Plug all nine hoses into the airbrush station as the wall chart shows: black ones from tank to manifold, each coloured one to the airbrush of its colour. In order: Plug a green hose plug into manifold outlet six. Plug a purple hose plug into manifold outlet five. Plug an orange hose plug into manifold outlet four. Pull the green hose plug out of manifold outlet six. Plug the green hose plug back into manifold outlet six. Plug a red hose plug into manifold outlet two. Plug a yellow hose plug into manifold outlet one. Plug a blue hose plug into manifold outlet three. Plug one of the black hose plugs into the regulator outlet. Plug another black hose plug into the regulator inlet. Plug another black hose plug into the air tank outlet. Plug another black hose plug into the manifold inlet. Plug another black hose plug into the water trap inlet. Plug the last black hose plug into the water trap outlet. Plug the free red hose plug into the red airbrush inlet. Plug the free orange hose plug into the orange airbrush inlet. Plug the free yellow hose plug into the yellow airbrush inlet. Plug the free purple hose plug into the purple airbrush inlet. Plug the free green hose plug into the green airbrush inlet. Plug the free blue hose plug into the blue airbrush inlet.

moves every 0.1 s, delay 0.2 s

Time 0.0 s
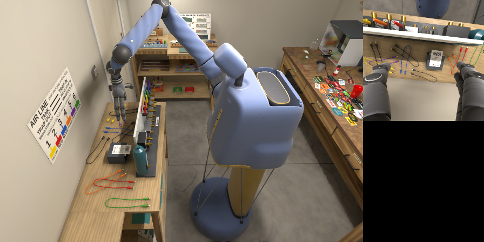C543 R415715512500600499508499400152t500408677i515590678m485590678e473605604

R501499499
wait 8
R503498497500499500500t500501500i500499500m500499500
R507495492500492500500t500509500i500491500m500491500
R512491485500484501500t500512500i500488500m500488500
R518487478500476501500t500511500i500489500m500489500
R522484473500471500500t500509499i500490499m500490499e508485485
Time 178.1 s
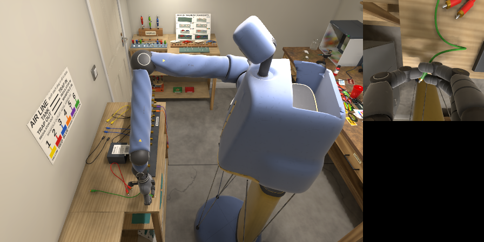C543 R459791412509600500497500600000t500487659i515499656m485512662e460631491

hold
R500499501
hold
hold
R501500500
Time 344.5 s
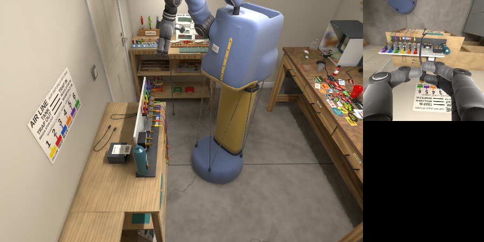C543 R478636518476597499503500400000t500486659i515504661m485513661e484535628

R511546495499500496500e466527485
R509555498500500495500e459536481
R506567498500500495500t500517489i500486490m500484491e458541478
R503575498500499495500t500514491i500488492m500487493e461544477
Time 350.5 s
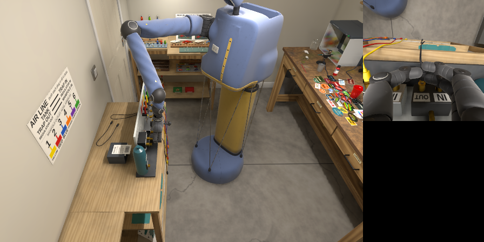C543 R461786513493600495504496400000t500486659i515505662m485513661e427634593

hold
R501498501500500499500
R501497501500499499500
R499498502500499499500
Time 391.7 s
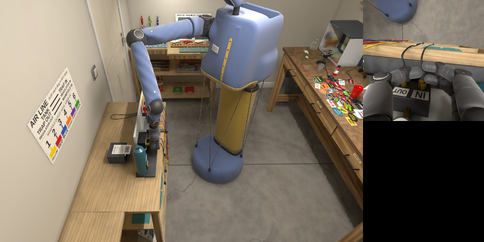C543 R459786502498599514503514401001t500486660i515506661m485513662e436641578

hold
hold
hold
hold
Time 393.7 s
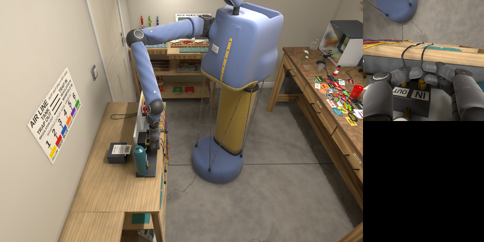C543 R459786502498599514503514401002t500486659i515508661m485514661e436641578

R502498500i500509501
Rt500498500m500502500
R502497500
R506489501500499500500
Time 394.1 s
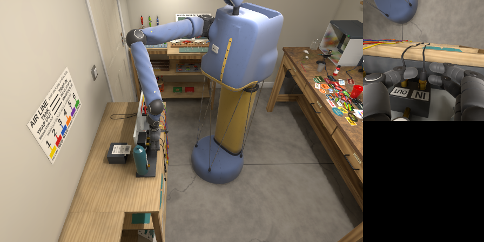C543 R460786502498599514503514401023t500476658i515522660m485522660e436641578

R511478503500497500500e502486500
R515465508500492500500i500499500e501471505
R516455515499487500500e499461512
R513447522499481500500
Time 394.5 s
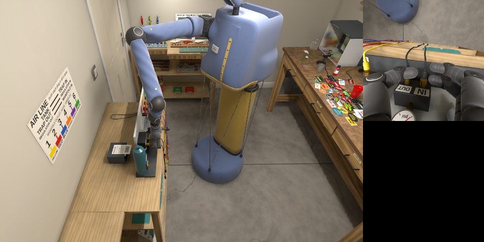C543 R462780503497599513507513401023t500476658i515523660m485522660e436638579

R511446526500477500500
R509445528500475500500
R508446529500474500500e499452529
R507447529500474499500e500451533
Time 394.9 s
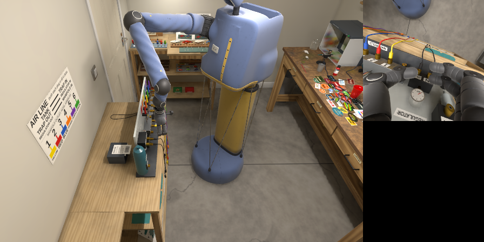C543 R467759512493599510534512407023t500476658i515522660m485522660e435619587

R507446529500475499500e501454535
R502448530500475499500e499458541
R496449531500475499500e498461546
R484454532500475499500e495467552
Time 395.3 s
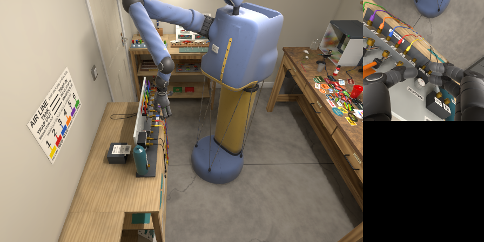C543 R469737525490599505566510425023t500476658i515522660m485522660e434598601

R472463532500475499500e492476556
R459475529500474499500e489487556
R450485526500474499500e488496552
R447493522500475499500e487502546
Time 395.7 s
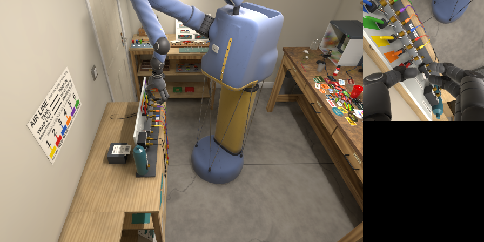C543 R459720538490599499589509455023t500476658i515522660m485522660e432583623

R446497520500476499500e482515545
R446499519500475500500e475530546
R445499520499475500500e475537545
R445499521500475500500e483526539
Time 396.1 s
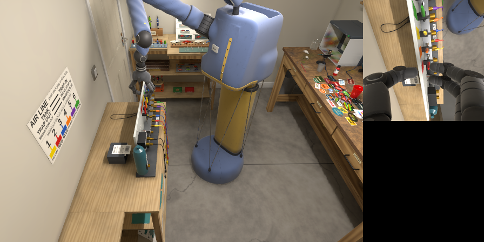C543 R436717546493600496599507489023t500476658i515522660m485522660e425584644

R446499520500475499500e485528535
R447501519500475499500e488525530
R447506522500475500500e492518524
R453515524500475500500e491522522
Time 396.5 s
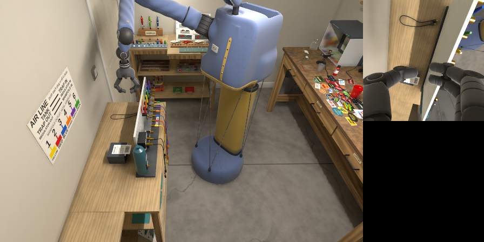C543 R412717554497600493596504526023t500476658i515522660m485522660e416596662

R460525527500475500500e489530522
R471537529500475500500
R482545530500475500500
R493549527500475500500
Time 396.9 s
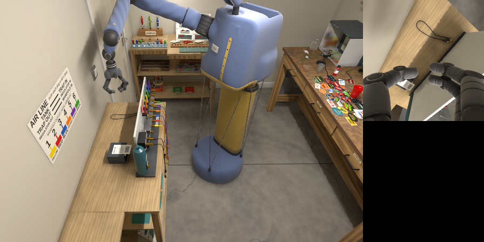C543 R392726564501600493580503559023t500476658i515522660m485522660e412606672

R500551526500475500500
R503552526500475500500e494522506
R502552526500476499500e495520503
R501551525500476499500
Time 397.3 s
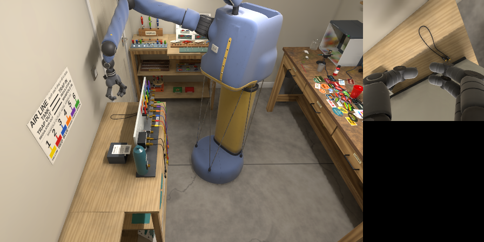C543 R388748576505600494553502585023t500476658i515522660m485522660e409616677

R501550525500476500500e493531502
R502550524500476500500e492543509
R502549523501477499500e492553513
R502545520501481500500e494554512
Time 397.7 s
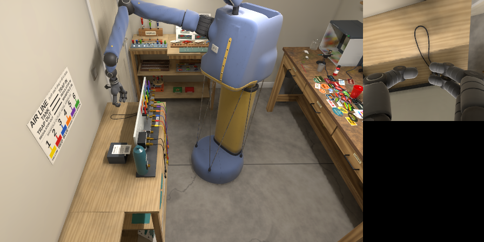C543 R387770586508600497520501598023t500476658i515522660m485522660e407625678

R502538514500485500500e496545511
R502529508500490500500e498533503
R502520504500495501500e499520498
R502510501500498501500e499509498
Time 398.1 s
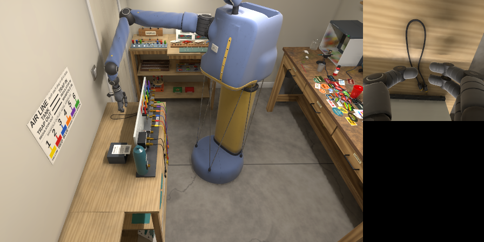C543 R387788594510600501494500600023t500476658i515522660m485522660e404645683

R501501500
hold
hold
hold
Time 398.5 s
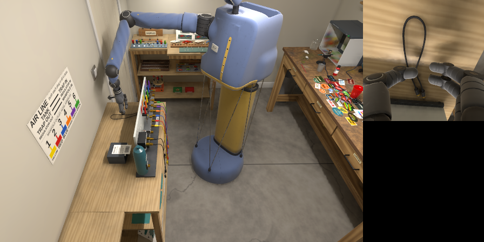C543 R387793595509600501491500600023t500476658i515522660m485522660e404649683

hold
hold
R502497499
hold
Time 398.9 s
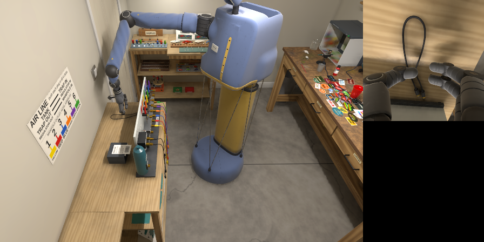C543 R387793595509600501491500600023t500476658i515522660m485522660e404649683

hold
hold
hold
R501498500
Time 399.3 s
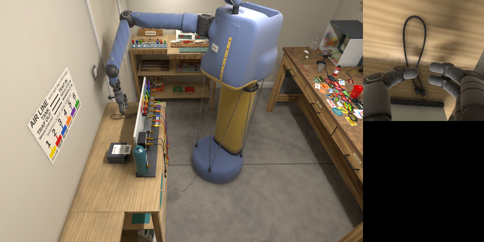C543 R387793594509600501491500600023t500476658i515522660m485522660e404649683

hold
hold
hold
hold
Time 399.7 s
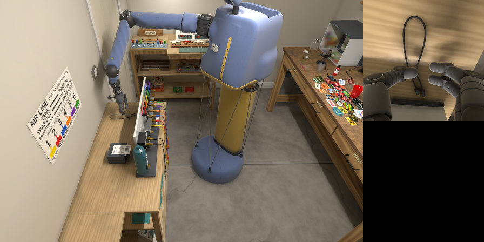C543 R387793594509600501491500600023t500476658i515522660m485522660e404649683

hold
hold
hold
hold
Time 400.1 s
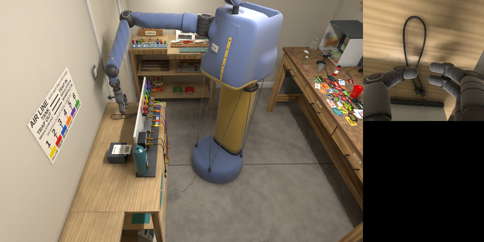C543 R387793594509600501491500600023t500476658i515522660m485522660e404649683

hold
hold
hold
hold
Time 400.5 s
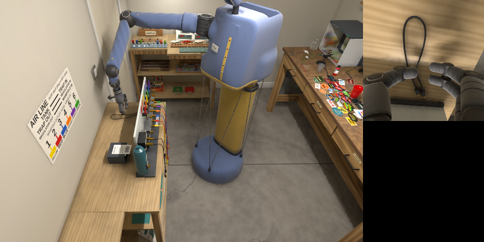C543 R387793594509600501491500600023t500476658i515522660m485522660e404649683

hold
hold
hold
hold
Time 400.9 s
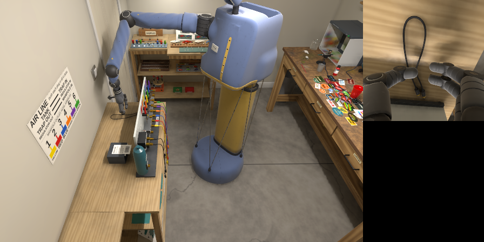C543 R387793594509600501491500600023t500476658i515522660m485522660e404649683

hold
hold
hold
hold
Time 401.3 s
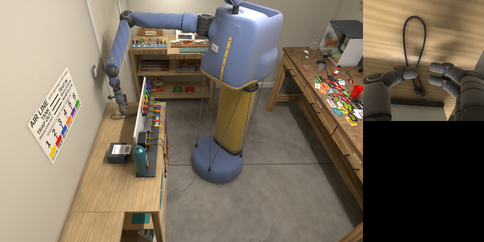C543 R387793594509600501491500600023t500476658i515522660m485522660e404649683

hold
hold
hold
hold
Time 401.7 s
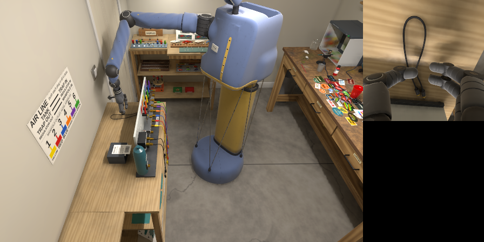C543 R387793594509600501491500600023t500476658i515522660m485522660e404649683

hold
hold
hold
hold
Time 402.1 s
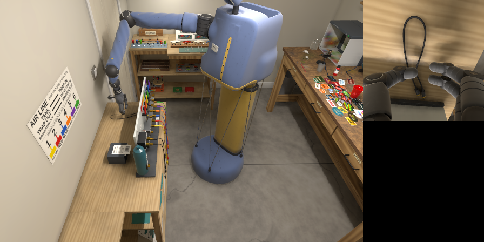C543 R387793594509600501491500600023t500476658i515522660m485522660e404649683

hold
hold
hold
hold
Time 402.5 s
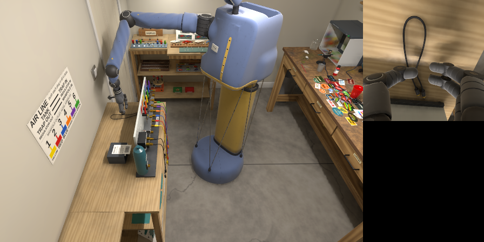C543 R387793594509600501491500600023t500476658i515522660m485522660e404649683

hold
hold
hold
hold
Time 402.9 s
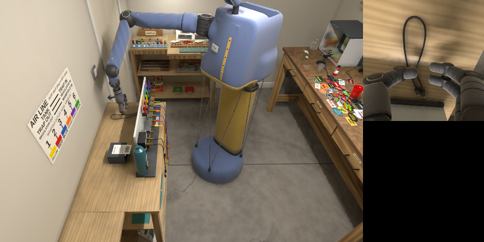C543 R387793594509600501491500600023t500476658i515522660m485522660e404649683

hold
R494505500500501500500
R487512501500502500500
R485516501500502500500
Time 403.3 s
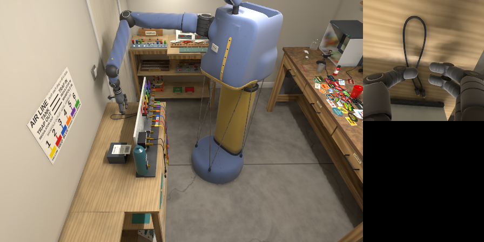C543 R387793594509600501491500600023t500476658i515522660m485522660e404649683

R488516501500502501500
R494514500
R500510501500501501500
R509504505
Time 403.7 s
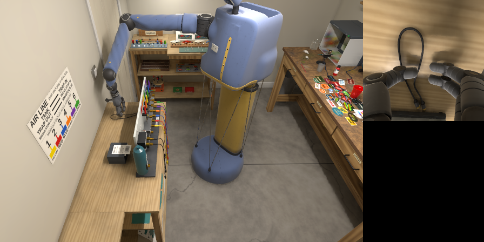C543 R381800595509600501494500600023t500476658i515522660m485522660e404653680

R517500510
R521498513e502507519
R522498514i500501500
R522499516i500501500
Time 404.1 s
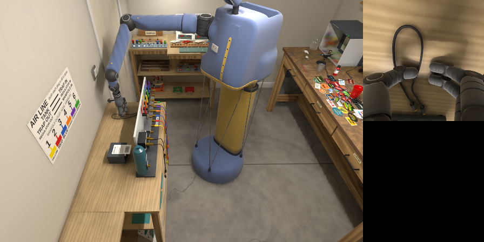C543 R385802597508600501495500600023t500476658i515521660m485522660e404655682

R521498517
R520499518
R518498519e505508523
R516492517e505504522
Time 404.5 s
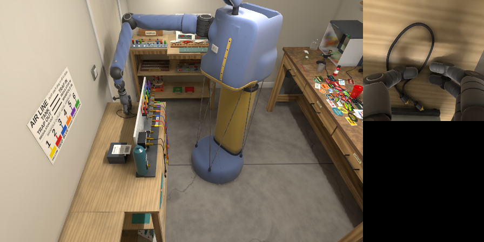C543 R393802605508600501495500600023t500476658i515522660m485522660e405656691

R513486514
R511480506
R512479501
R517483498
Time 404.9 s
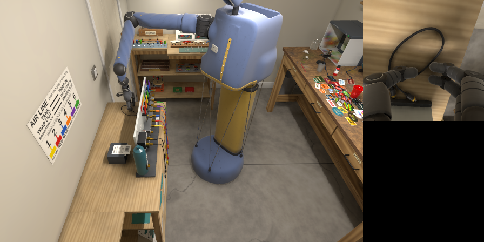C543 R398799611508600500495500600023t500476658i515522660m485522660e407656701

R523488497
R526492497
R526492497
R523493498
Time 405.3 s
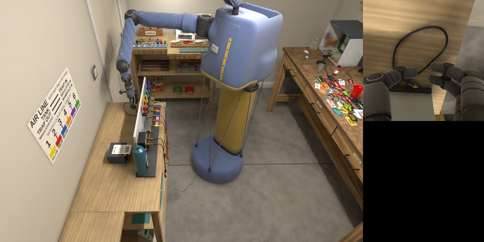C543 R406793611508600501495500600023t500476658i515522660m485522660e408654704

R519494498
R512496498
hold
hold
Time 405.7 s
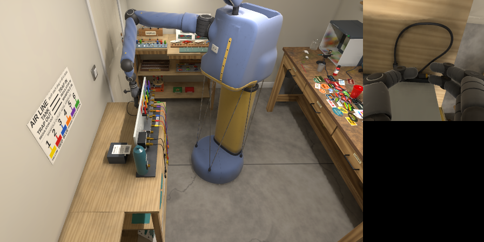C543 R414791610508600501495500600023t500476658i515522660m485522660e408654704

hold
hold
hold
hold
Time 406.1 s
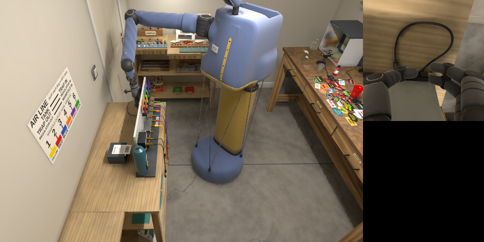C543 R414791610508600501495500600023t500476658i515522660m485522660e408654704

hold
hold
hold
hold
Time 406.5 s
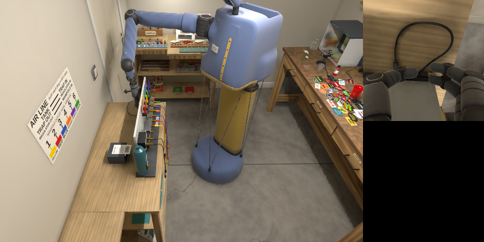C543 R414791610508600501495500600023t500476658i515522660m485522660e408654704

hold
hold
hold
hold
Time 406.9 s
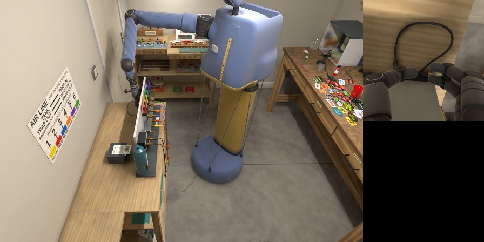C543 R414791610508600501495500600023t500476658i515522660m485522660e408654704

hold
hold
hold
hold
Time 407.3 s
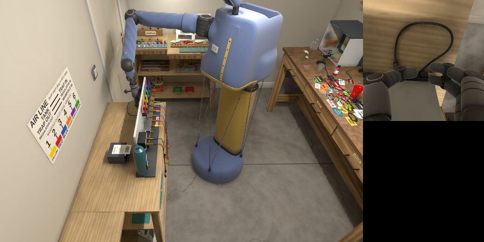C543 R414791610508600501495500600023t500476658i515522660m485522660e408654704

hold
hold
hold
hold
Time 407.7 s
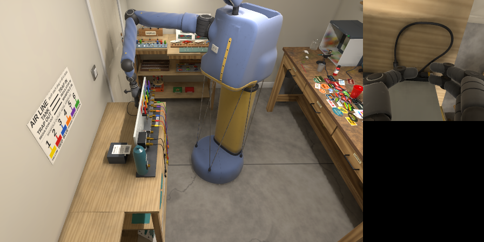C543 R414791610508600501495500600023t500476658i515522660m485522660e408654704

hold
hold
hold
hold
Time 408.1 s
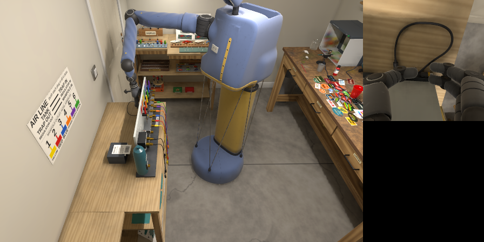C543 R414791610508600501495500600023t500476658i515522660m485522660e408654704

hold
hold
hold
hold
